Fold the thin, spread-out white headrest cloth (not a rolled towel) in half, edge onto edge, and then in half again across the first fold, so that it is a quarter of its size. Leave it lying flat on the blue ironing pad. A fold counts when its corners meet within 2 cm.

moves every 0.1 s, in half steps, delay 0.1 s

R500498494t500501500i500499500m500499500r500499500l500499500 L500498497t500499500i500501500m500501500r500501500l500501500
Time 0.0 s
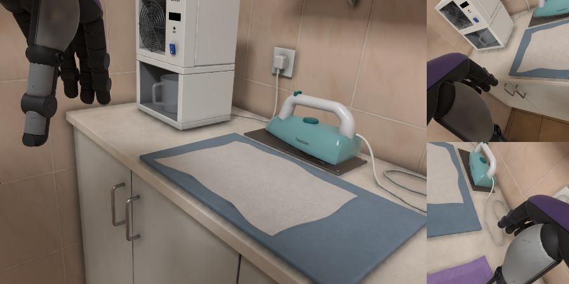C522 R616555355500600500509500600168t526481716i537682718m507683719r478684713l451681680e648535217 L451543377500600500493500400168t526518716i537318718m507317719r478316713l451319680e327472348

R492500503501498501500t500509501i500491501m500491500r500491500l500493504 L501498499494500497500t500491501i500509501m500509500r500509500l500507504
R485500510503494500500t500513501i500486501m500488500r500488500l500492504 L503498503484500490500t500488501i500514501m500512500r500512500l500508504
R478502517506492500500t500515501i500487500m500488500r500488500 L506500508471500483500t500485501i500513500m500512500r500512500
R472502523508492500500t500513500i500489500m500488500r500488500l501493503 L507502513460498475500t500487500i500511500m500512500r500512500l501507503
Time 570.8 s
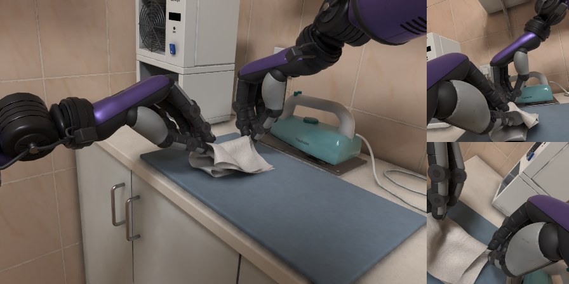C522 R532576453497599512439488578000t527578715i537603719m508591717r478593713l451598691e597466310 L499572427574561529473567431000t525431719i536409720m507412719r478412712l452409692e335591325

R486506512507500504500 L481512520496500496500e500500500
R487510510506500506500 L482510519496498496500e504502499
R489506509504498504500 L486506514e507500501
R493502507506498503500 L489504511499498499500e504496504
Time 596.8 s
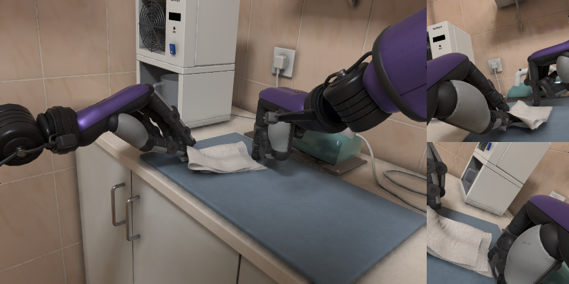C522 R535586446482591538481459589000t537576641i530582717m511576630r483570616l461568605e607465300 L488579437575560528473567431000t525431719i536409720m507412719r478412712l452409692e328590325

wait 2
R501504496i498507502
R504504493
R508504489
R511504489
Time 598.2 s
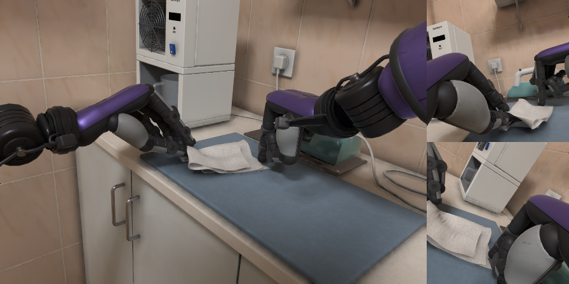C522 R538586442482591538481459589000t537577641i530584718m511576630r483570616l461568605e612466296 L488579437575560528473567431000t525430719i536409720m507412719r478412712l452409692e328589325

hold
R500494497500500500500i500499500
R499492499i500498499
R494490500i500497499
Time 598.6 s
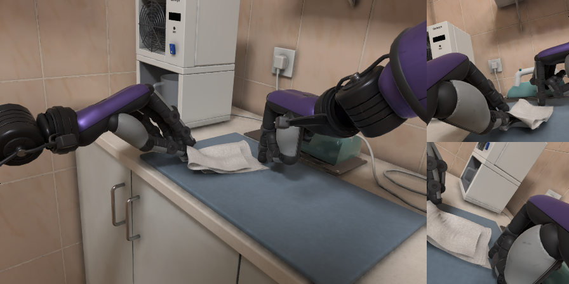C522 R538586442481591538481459589000t537577641i530586719m511576630r483570616l461568605e612466295 L488579437575560528473567431000t525430719i536409720m507412719r478412712l452409692e328590325

R492490503
R490492504i499502501
R490496504
hold
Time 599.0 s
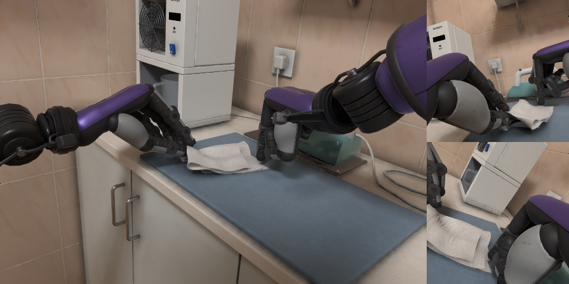C522 R537585443481591538481459589000t537577641i530582718m511576630r483570616l461568605e610464296 L488579437575560528473567431000t525431719i536409720m507412719r478412712l452409692e328590325

hold
Ri500501500
hold
hold
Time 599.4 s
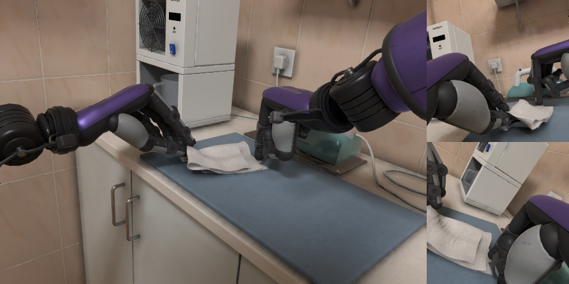C522 R536585443482591538481459589000t537577641i530583718m511576630r483570616l461568605e610464297 L489579437575560528473567431000t525431719i536409720m507412719r478412712l452409692e328590325

R500500497i500498500
R501500499i500497499
R501500499i500499500
Ri500502501
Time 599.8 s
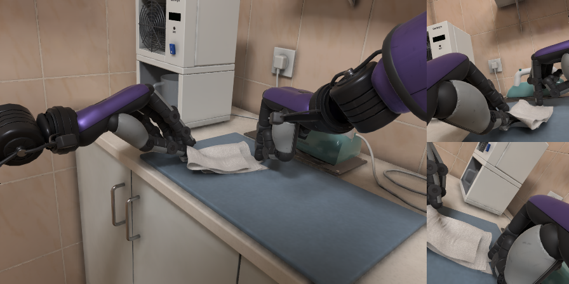C522 R536585443482591538481459589000t537577641i530582717m511576630r483570616l461568605e610465297 L488579437575560528473567431000t525431719i536409720m507412719r478412712l452409692e328590325

hold
hold
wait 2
R500500497
R500502497
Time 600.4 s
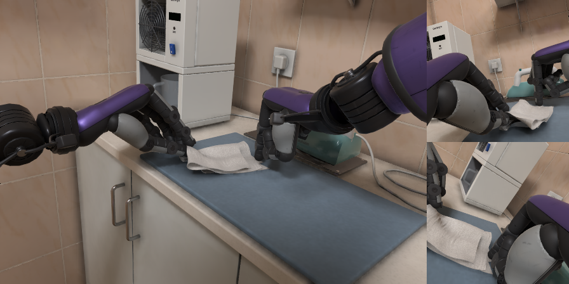C522 R536585443481591538481459589000t537577641i530584718m511576630r483570616l461568605e610465297 L488579437575560528473567431000t525431719i536409720m507412719r478412712l452409692e328590325

hold
R499500499
hold
R500502497
Ri499501500
hold
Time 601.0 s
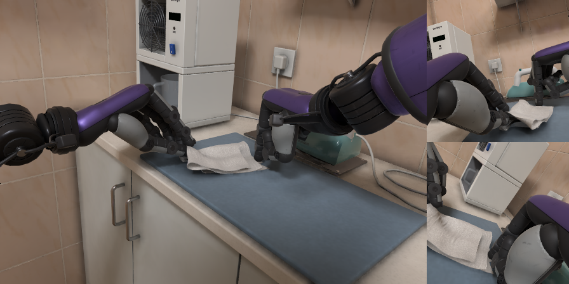C522 R536586443481591538481459589000t537577641i530584718m511576630r483570616l461568605e610465297 L488579437575560528473567431000t525431719i536409720m507412719r478412712l452409692e328590325

hold
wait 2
R506502491i499503501
R508502486
R508502483
